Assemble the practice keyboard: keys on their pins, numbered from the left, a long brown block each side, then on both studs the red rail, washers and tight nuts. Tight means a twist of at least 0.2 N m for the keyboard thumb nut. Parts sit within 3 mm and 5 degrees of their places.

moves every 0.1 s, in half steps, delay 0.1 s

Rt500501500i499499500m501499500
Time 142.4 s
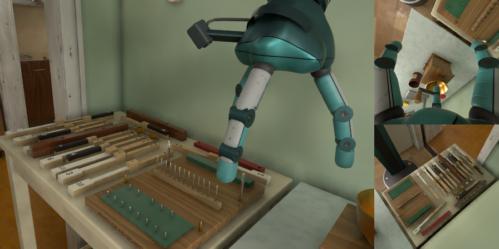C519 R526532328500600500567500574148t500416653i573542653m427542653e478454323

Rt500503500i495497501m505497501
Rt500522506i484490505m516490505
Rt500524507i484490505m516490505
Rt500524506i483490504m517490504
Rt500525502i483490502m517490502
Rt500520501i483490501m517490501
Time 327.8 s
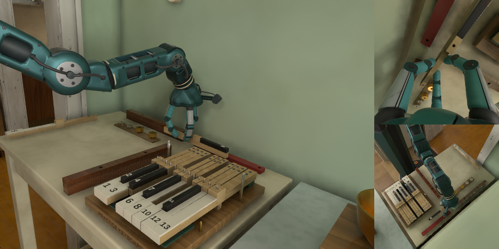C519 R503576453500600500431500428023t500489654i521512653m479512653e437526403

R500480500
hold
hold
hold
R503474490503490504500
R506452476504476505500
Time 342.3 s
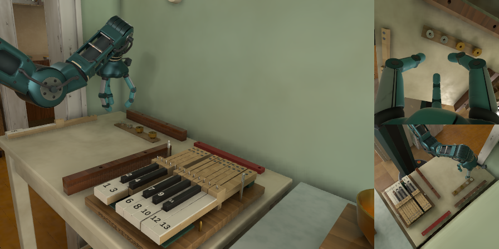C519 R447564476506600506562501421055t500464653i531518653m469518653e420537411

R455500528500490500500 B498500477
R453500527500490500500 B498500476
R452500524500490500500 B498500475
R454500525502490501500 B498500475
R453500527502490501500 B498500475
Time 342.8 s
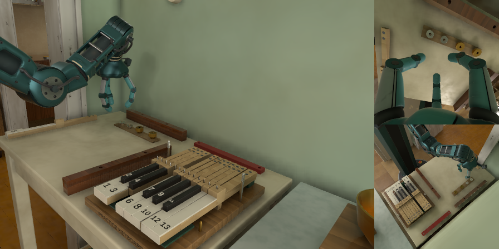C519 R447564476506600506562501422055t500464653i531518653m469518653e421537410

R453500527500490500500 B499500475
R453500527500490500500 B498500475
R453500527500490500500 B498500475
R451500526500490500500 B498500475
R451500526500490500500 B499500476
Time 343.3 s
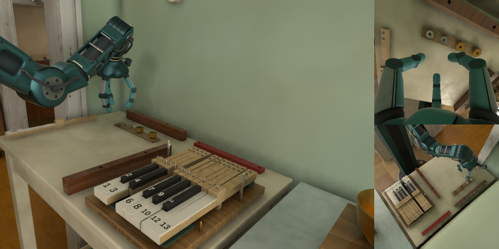C519 R447564476506600506562501422055t500464653i531518653m469518653e422536409

R453500527499490502500 B498500477
R455500528499490502500 B498500477
R453500527502490501500 B498500476
R455498523502492501500 B499500477
R457500524500492500500 B499500478
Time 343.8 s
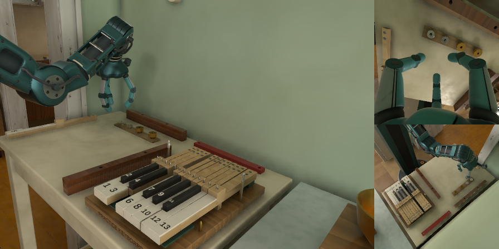C519 R446564476505600507562502422055t500464653i531518653m469518653e422536408

R456500526500490500500 B498500479
R457500524500490500500 B498500479
R458498522500492500500 B499500480
R461498522500492500500 B499500480
R463500521500492500500 B499500482
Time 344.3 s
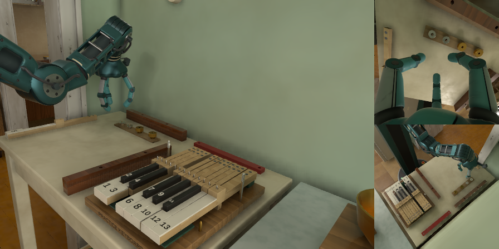C519 R445564476506600506563501422055t500464653i531518653m469518653e422535408

R463502521500492500500 B499500482
R463500521500492500500 B499500483
R464500519502492501500 B498500484
R465500517502494501500 B498500485
R469500515500494500500 B499500486
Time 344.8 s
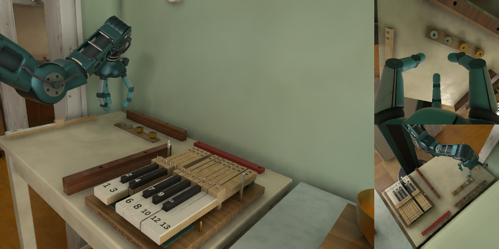C519 R444564477505600507564502423055t500464653i531518653m469518653e422534408

R473500515500494500500 B500500487
R473500515500494500500 B499500488
R473500515500494500500 B499500489
R474500513500494500500 B499500490
R478500511500496500500 B500500492
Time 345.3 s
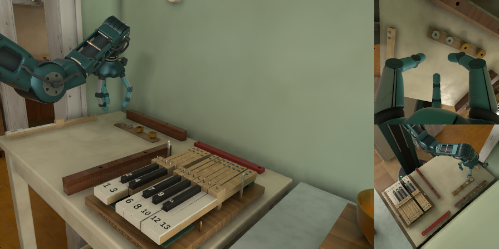C519 R443564478506600507564501423055t500464653i531518653m469518653e421534408

R481500510500496500500 B500500493
R484500509 B500500494
R486500508500498500500 B499500495
R488498505500498500500 B499500496
R489498503500496500500
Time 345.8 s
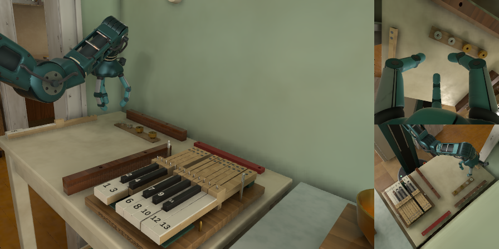C519 R442564478506600506565501424055t500464653i531518653m469518653e421534408

R491500504 B500500499
R500500500500500500500
R508500498 B500500499
B500500498
R500500500 B500500496
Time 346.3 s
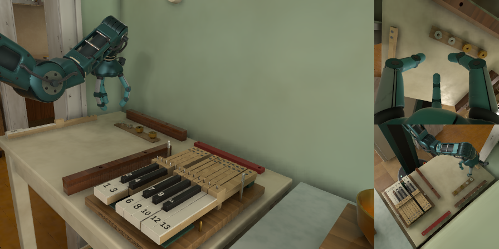C519 R442564478506600506565501424055t500464653i531518653m469518653e421533408

R496500500 B501500495
R492500502 B501500494
R491500504500498500500 B500500494
R488500505 B500500492
R486498504500498500500 B501500491
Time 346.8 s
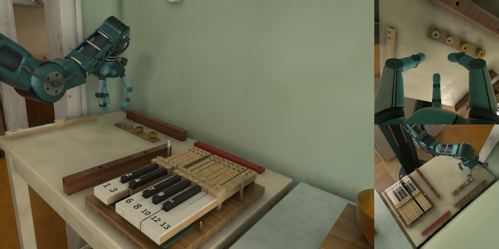C519 R443564477506600506564501423055t500464653i531518653m469518653e422534407

R485500506500498500500 B501500490
R484500507500496500500 B500500489
R480500507500496500500 B500500487
R477500508502496501500 B501500486
R476500510500496500500 B501500486
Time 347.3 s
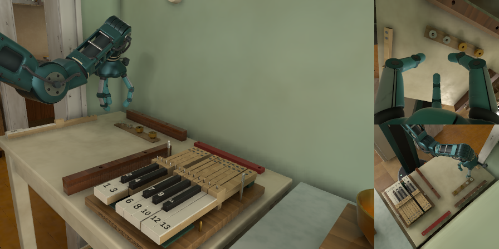C519 R445564476506600506563501422055t500464653i531518653m469518653e423534407

R474500513500494500500 B501500485
R470500513500494500500 B501500484
R470500513500494500500 B501500483
R468500512500494500500 B501500482
R467500514500494500500 B501500481
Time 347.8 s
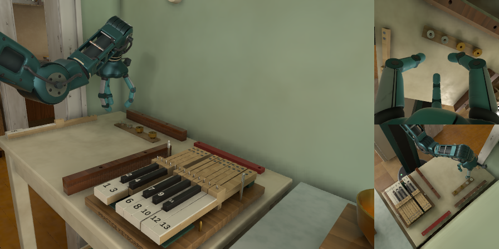C519 R446564476506600506562501422055t500464653i531518653m469518653e424534406

R466500516500494500500 B501500481
R464500516499492502500 B501500480
R461500517500492500500 B501500479
R461500517502492501500 B501500479
R460500519502492501500 B502500478
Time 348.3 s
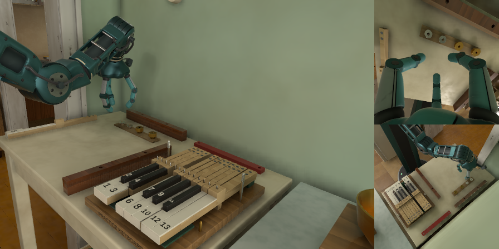C519 R448564475506600506562501421055t500464653i531518653m469518653e425534405

R458500518500492500500 B502500478
R457500520500492500500 B501500477
R456500521500492500500 B501500477
R454498520500492500500 B501500476
R455498519500492500500 B502500476
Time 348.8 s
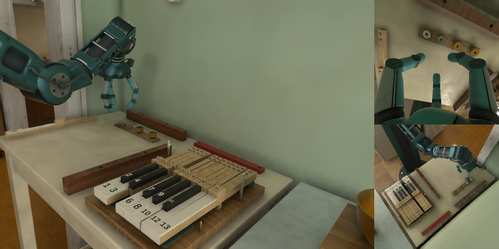C519 R449564475506600506561501421055t500464653i531518653m469518653e426534404

R454500520500490500500 B502500475
R453500522500490500500 B501500475
R453500522500490500500 B501500476
R449498522500490500500 B502500476
R449498522502492501500 B502500475
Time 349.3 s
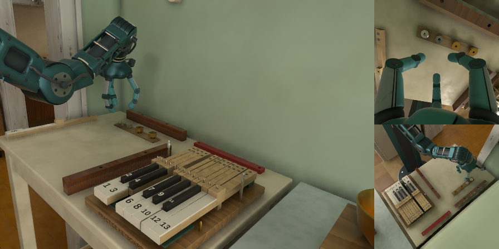C519 R450564474507600506561501421055t500464653i531518653m469518653e428533404

R453500522501492503500 B501500474
R453502522499490502500 B501500475
R451500523500490500500 B501500475
R449500522501490498500 B502500475
R451500523500490500500 B502500476
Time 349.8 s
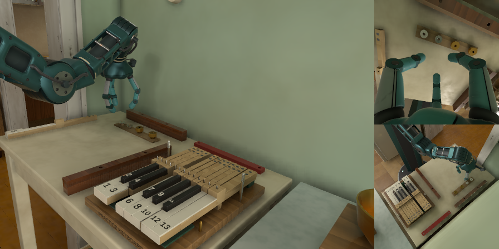C519 R450564474506600506560501420055t500464653i531518653m469518653e429532403

R452500524500490500500 B501500477
R453498522500490500500 B501500476
R452500521500492500500 B501500476
R454500520502492501500 B502500477
R454500520502490501500 B502500478
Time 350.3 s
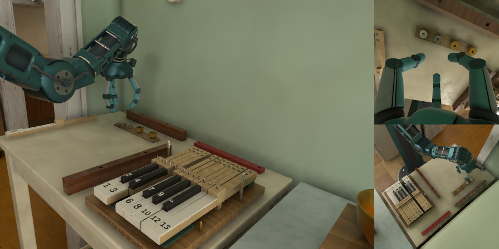C519 R451564474506600506560501420055t500464653i531518653m469518653e429532402

R456500521500490500500 B501500478
R456500521500492500500 B501500478
R454498520500492500500 B501500479
R457498520500492500500 B501500480
R460500519500492500500 B501500481
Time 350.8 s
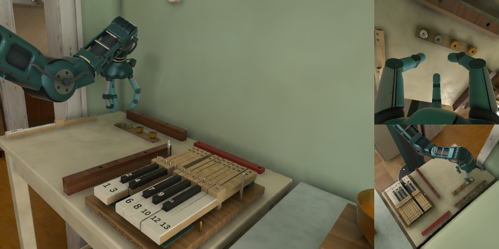C519 R450564474506600506560501420055t500464653i531518653m469518653e430531401

R463500518500492500500 B501500481
R463500518500492500500 B501500482
R463500518502492501500 B501500483
R464500516502494501500 B501500484
R466500516500494500500 B501500485
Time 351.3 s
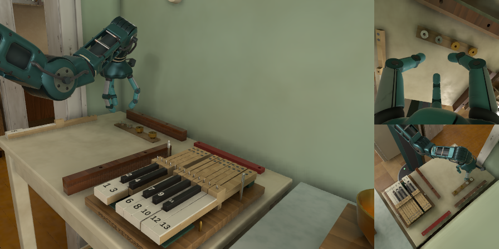C519 R450564474506600507560502420055t500464653i531518653m469518653e430530401

R469500515500494500500 B501500485
R470500513500494500500 B501500486
R473500512499494502500 B501500488
R473500512499494502500 B501500489
R474498513500496500500 B500500490
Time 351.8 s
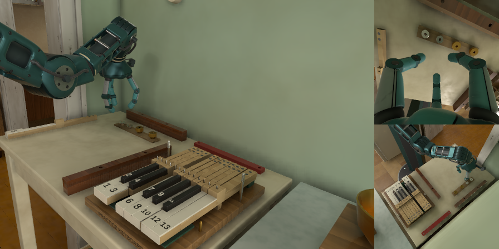C519 R449564475506600506561501421055t500464653i531518653m469518653e430529401

R478498511500496500500 B500500491
R479500509500496500500 B501500492
R482500508500496500500 B501500492
R487500507500496500500 B500500494
R487498507 B500500495
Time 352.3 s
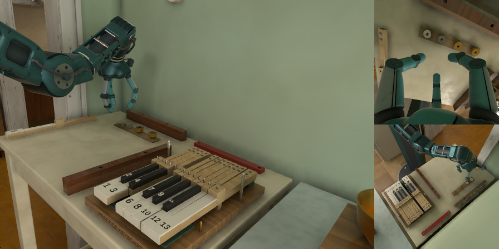C519 R449564475506600506561501421055t500464653i531518653m469518653e430528401

R485500506500498500500 B500500496
R488500505
R492500502500498500500
R495500502
R496500503
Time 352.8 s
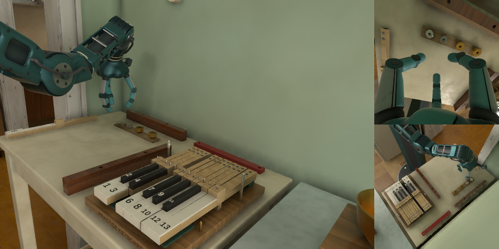C519 R447564476506600506562501422055t500464653i531518653m469518653e429528401

hold
hold
hold
R471502507497494501500
R439506514496488503500
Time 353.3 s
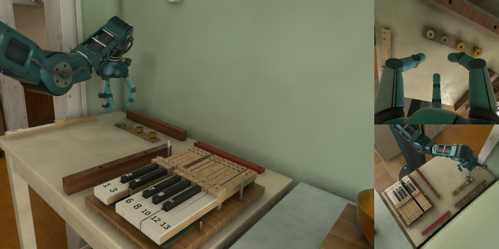C519 R444564477505600505563501423055t500464653i531518653m469518653e428527402

R413510521494486503500
R399514522493484505500
R399516522494484506500
R410520519497488505500
R436532513498492503500
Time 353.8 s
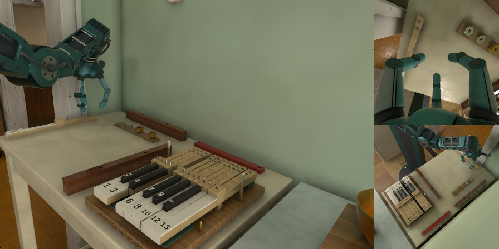C519 R421568482501600501573500431055t500464653i531518653m469518653e419526406

R464542507
R485530503
hold
hold
hold
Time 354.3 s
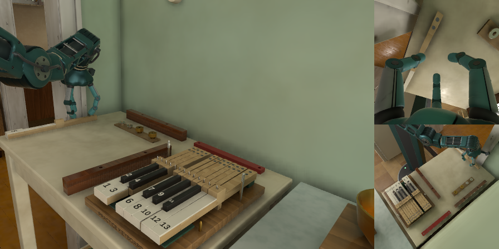C519 R414574483500600500574500433055t500464653i531518653m469518653e414526407

hold
Rt500490500i495497501m505497501
Rt500485502
Rt500485501i495497500m505497500
Rt500486500i494496499m507496499
Rt500489499i494496499m507496499
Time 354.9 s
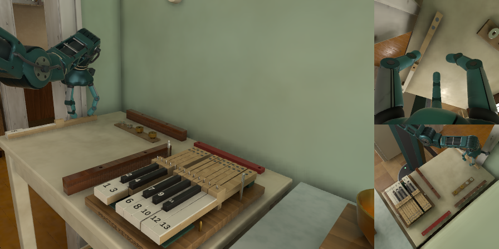C519 R414574483500600500574500433057t500451654i527515653m473516653e414526407

Rt500491498
hold
Rt500497499
hold
hold
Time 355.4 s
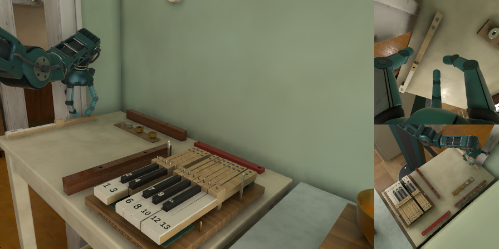C519 R414574483500600500574500433055t500439652i521512652m480512652e414526407

R501516498
R504530497
R504538497
R503536499
R500530500
